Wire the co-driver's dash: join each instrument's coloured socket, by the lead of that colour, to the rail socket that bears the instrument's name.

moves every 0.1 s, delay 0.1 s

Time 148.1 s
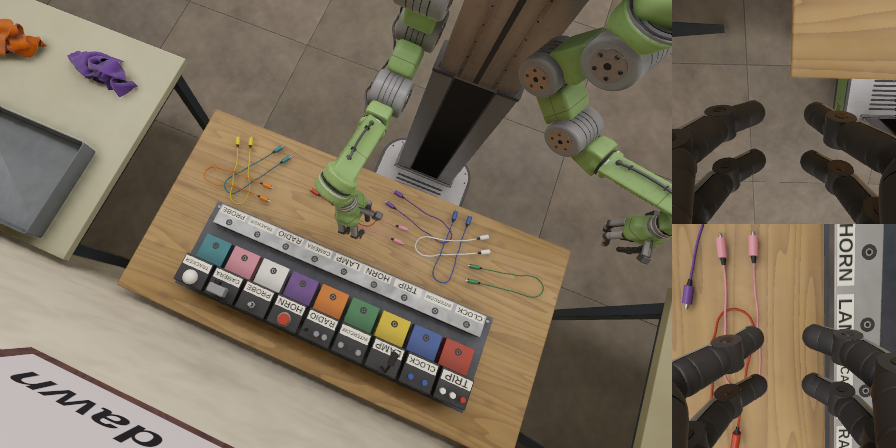C576 R515762314524596489460500408024t518480646i518520647m482520647r482480647e535719387 L693764303500600500408500540024t518520647i518480647m482480647r482520647e645717361

Re500491500
hold
hold
hold
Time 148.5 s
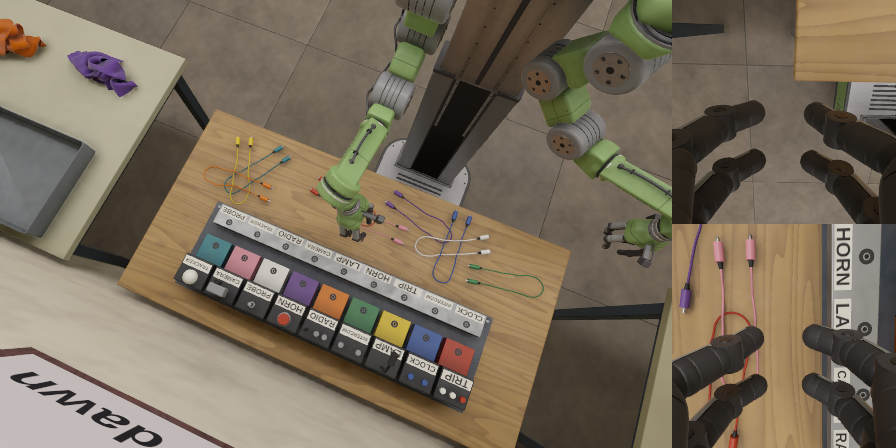C576 R516762312524597490460500408024t518480646i518520647m482520647r482480647e535719387 L694765301500600500408500540024t518520647i518480647m482480647r482520647e646717360

Re500491500
hold
hold
R501502500 L500502500
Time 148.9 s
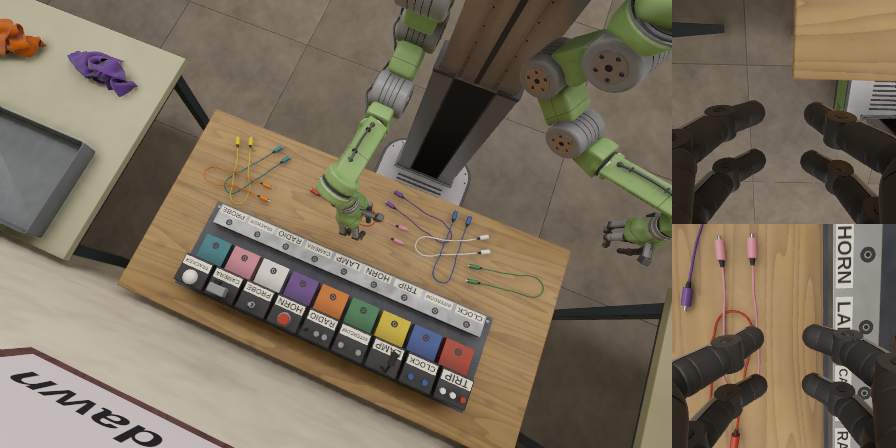C576 R516762313524597489460500408024t518480646i518520647m482520647r482480647e535719387 L693764302500600500408500540024t518520647i518480647m482480647r482520647e646717360

R500508501e500508500 L500508500e500508500
R500516502e500516500 L500516501e500516500
R500522502e500522500 L500521502e500522500
R500522501e500522499 L500521502e500522500
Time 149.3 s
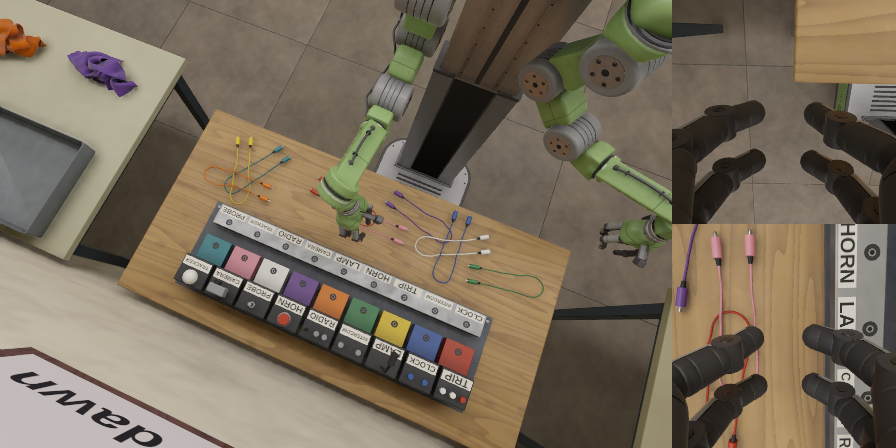C576 R516767313524597490460500408024t518480646i518520647m482520647r482480647e535722387 L694770302500600500408500540024t518520647i518480647m482480647r482520647e646721360

R499517501e499519499 L500517501e500519499
R499508501e499511499 Le500511499
R500501501
hold
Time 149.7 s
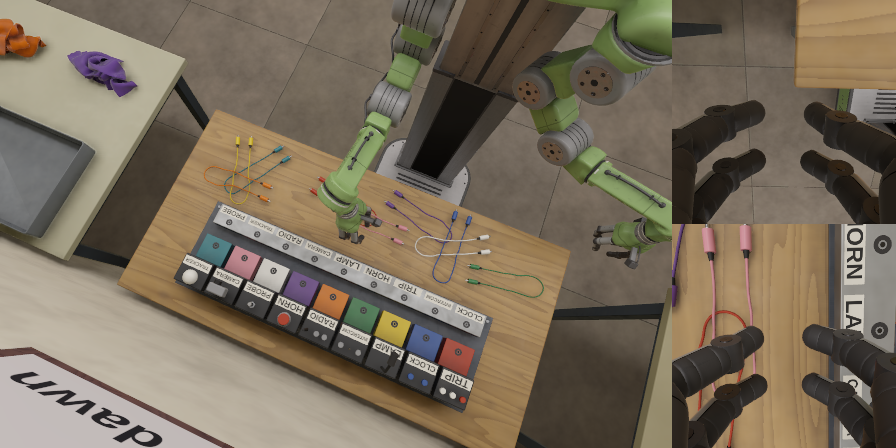C576 R516773313524597490460500408024t518480646i518520647m482520647r482480647e535729387 L694775302500600500408500540024t518520647i518480647m482480647r482520647e646728360

hold
hold
L489501494497505502500
L478502486493510503500
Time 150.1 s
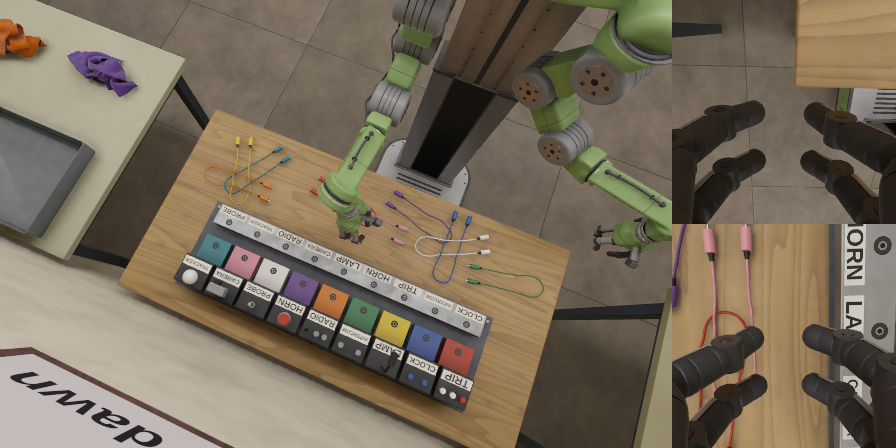C576 R516772313524597489460500408024t518480646i518520647m482520647r482480647e535729387 L693775302500600500408500540024t518520647i518480647m482480647r482520647e646728360

L470502482490513505500
L468502482490514506500
L468503481490515507500
L469503481490516508500
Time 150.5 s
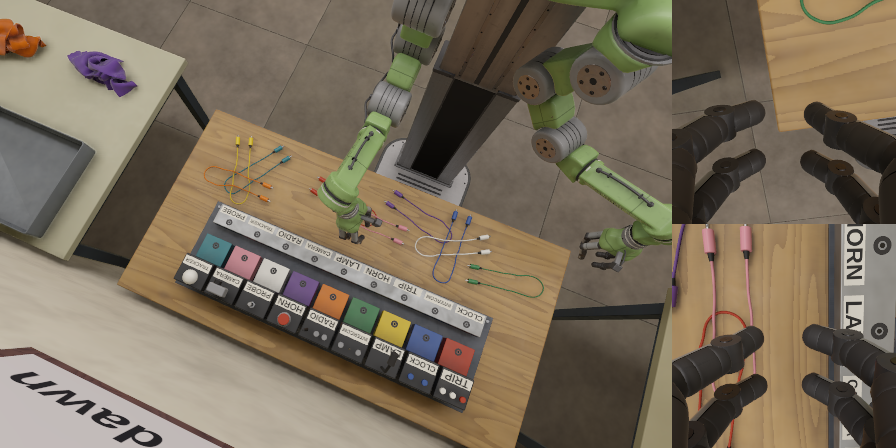C576 R516773313524597489460500408024t518480646i518520647m482520647r482480647e535729387 L681776293492599488417500556024t518520647i518480647m482480647r482520647e643730363

L470502480490516509500
L470502480490515509500
L470503481491515509500
L470503482492515509500
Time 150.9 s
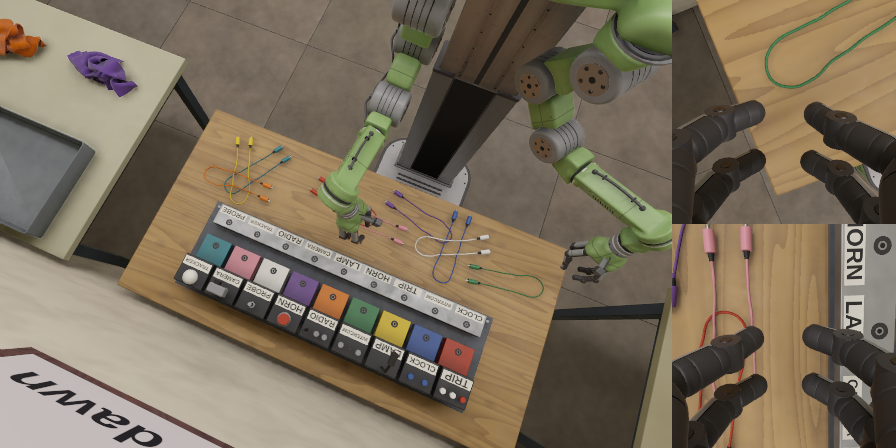C576 R516773313524597489460500408024t518480646i518520647m482520647r482480647e535729387 L668777285477595478432500573024t518520647i518480647m482480647r482520647e642731363

L469504484492515510500
L467504487493515511500
L466506492493515511500
L465506496494515511500
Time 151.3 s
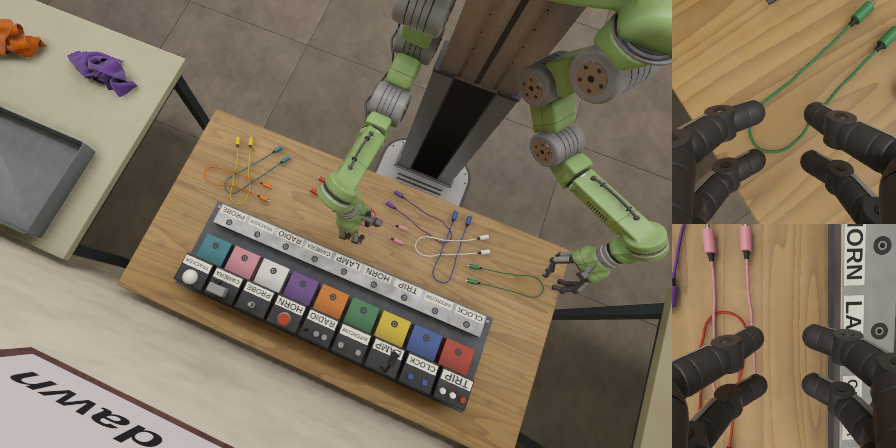C576 R516773313524597489460500408024t518480646i518520647m482520647r482480647e535729387 L654779278459588476450499586024t518520647i518480647m482480647r482520647e643732360

L465507502494515511500
L465507507495515511500e498506501
L466508512496515512500e498506502
L467508515497515512500e498505502
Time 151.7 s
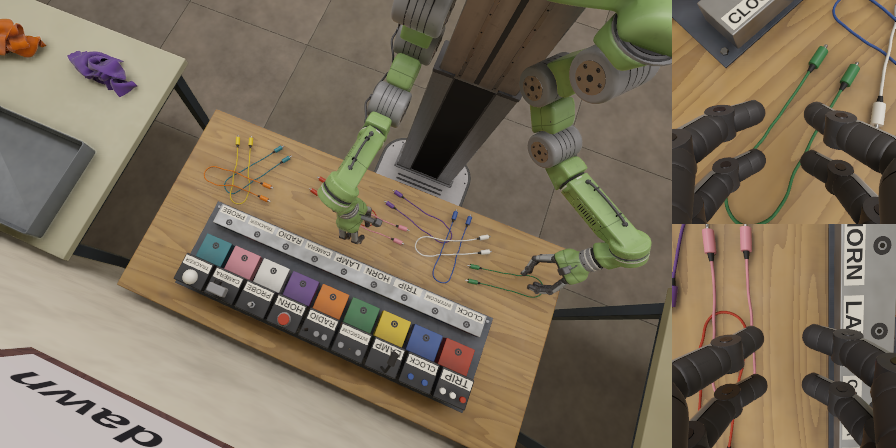C576 R516773313524597489460500408024t518480646i518520647m482520647r482480647e535730387 L639782279441579481469500595024t518520647i518480647m482480647r482520647e642734360

L468508516497515512500e499503501
L468509516498515513500e499504498
L469511516499515513500
L471514514500515512500
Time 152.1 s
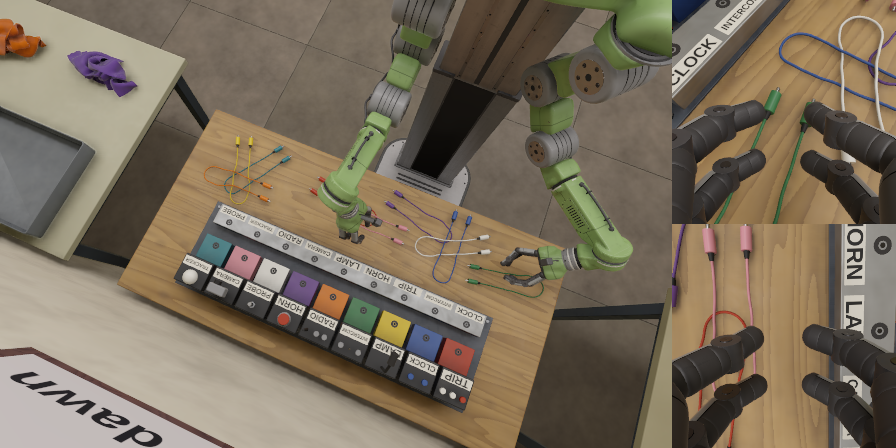C576 R516773313524597489460500408024t518480646i518520647m482520647r482480647e535730387 L625785286425566493490500600024t518520647i518480647m482480647r482520647e641736361

L475517510500515512500
L481520507500515512500
L488519503501514511500
L494517500501512509500
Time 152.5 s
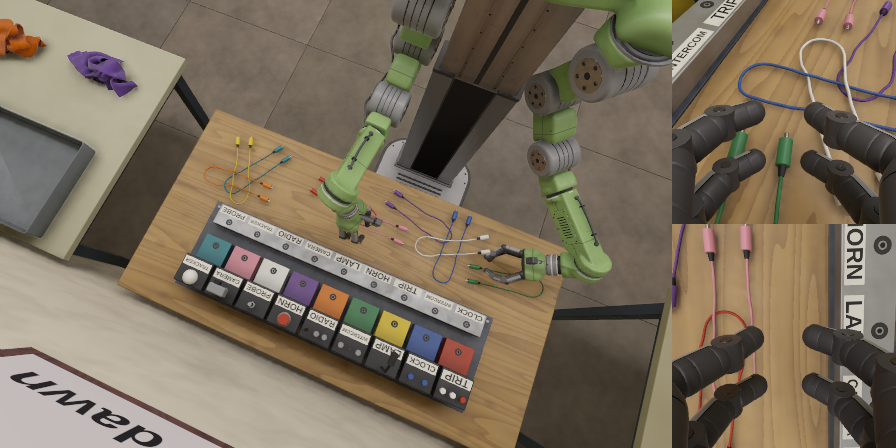C576 R516773313524597489460500408024t518480646i518520647m482520647r482480647e535730387 L615793290416553510512500599024t518520647i518480647m482480647r482520647e643738355

L498509499501507505500
hold
hold
L500499502
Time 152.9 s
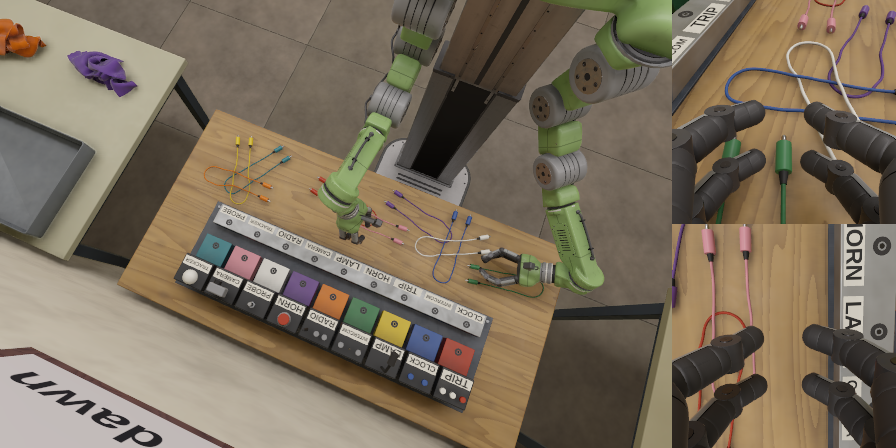C576 R516773313524597490460500408024t518480646i518520647m482520647r482480647e535730387 L614796289414547519521499598024t518520647i518480647m482480647r482520647e645738346

L500501501t500497500i500503500m500503500r500497500
L499507501t500496499i500506498m500506498r500494498
L499513502t500489496i500517494m500517494r500484494
L499516503500499500500t500498499i500503499m500503499r500497499
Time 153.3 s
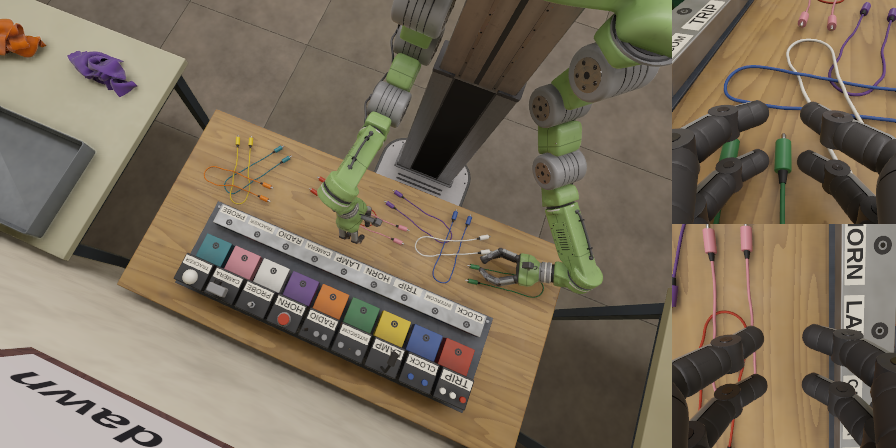C576 R516772313524597489460500408024t518480646i518520647m482520647r482480647e535730387 L614798290414547518521500598017t518517646i518484646m482484646r482516646e645738346

L499515502t500493498i500509497m500509497r500491497
L500513502t500505502i500493503m500493503r500507503
L500509501t500504502
L500505501m500492503r500508503
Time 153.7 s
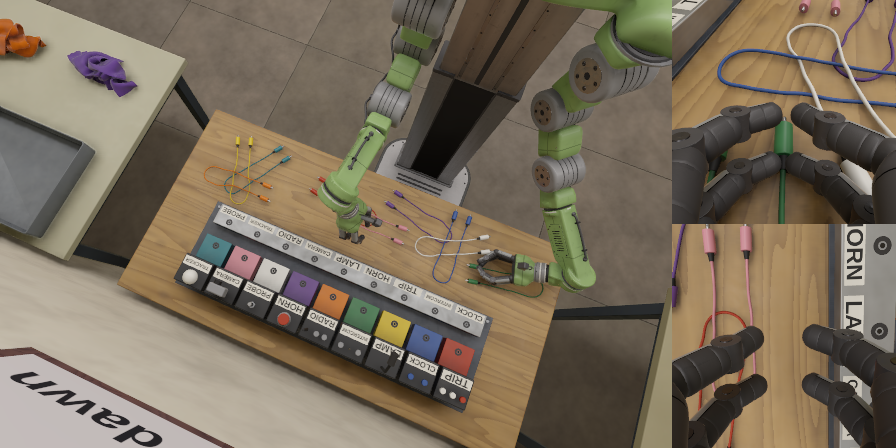C576 R516773313524597489460500408024t518480646i518520647m482520647r482480647e535730387 L614804290413547518520500598009t518513645i518489645m482489645r482511645e646740345

hold
hold
Lt500498500i500502500m500500501r500500501
Lt500495500i500504500m500502501r500497501
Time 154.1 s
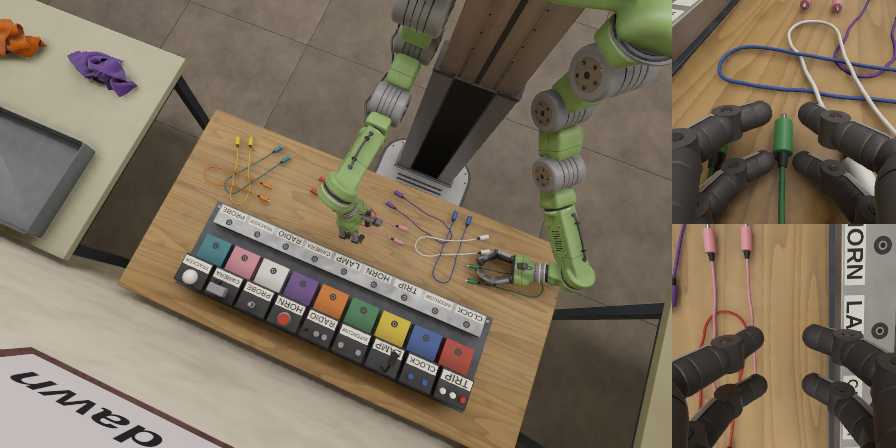C576 R516773313524597489460500408024t518480646i518520647m482520647r482480647e535730387 L614804290413547517520500598016t518516646i518484646m482486646r482514646e646740344

Lm500503501
Lt500495500i500504500m500504500r500496500
Lt500496500i500504500m500505500r500495500
Lt500496500i500504500m500505500r500494500
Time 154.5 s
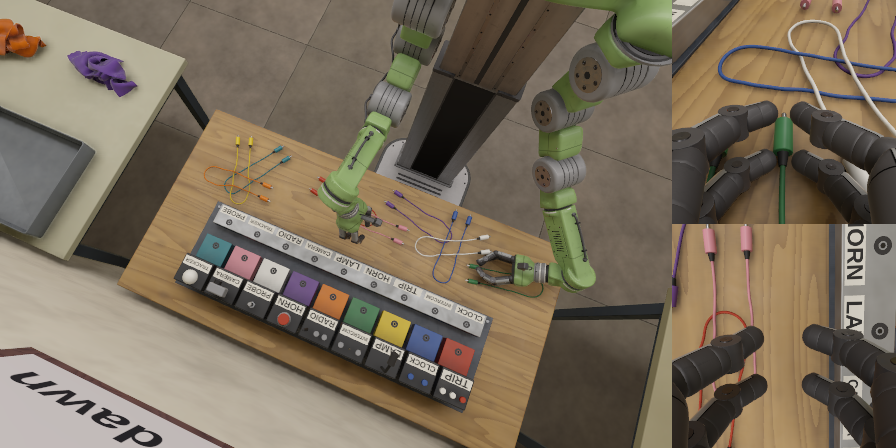C576 R516772313524597489460500408024t518480646i518520647m482520647r482480647e535730387 L614804290413547517520500598006t518510646i518489646m482488647r482513647e646740344

Lt500496500i500504500m500505500
Lt500496500i500504500m500506499r500494499
Lt500497500i500504500m500501499r500498499
Lt500495497i500509496m500511495r500488495
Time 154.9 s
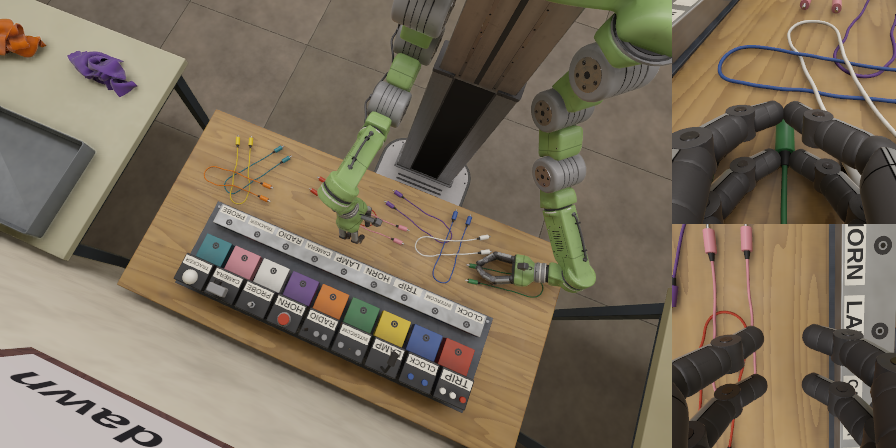C576 R516772313524597489460500408024t518480646i518520647m482520647r482480647e535730387 L614804290413547517520500598000t518506647i518492647m482491647r482512648e646740344

Lt500492495i500512493m500515493r500484493
Lt500498499i500503498m500506498r500492498
Lt500493497i500509495m500511495r500486494
L499500501t500484491i500524487m500525486r500472485
